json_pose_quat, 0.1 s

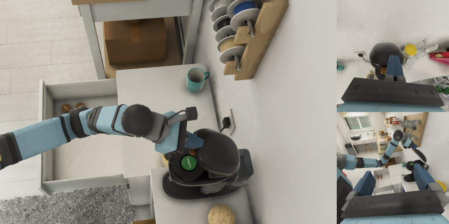R 398 -59 719, 22 97 -7, 97 -21 12, 94. L 670 292 625, 81 -20 -55, -24 -97 0, 0. Camera 525 -19 1515, 9 41 -91, 99 -12 4
{"right": {"position": [0.398, -0.059, 0.719], "rotation": [0.392, -0.544, -0.489, -0.558], "gripper": 0.094}, "left": {"position": [0.670, 0.292, 0.625], "rotation": [0.058, 0.875, -0.109, 0.469], "gripper": 0.000}}

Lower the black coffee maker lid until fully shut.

{"left": {"position": [0.641, 0.294, 0.595], "rotation": [0.059, 0.876, -0.110, 0.467]}}
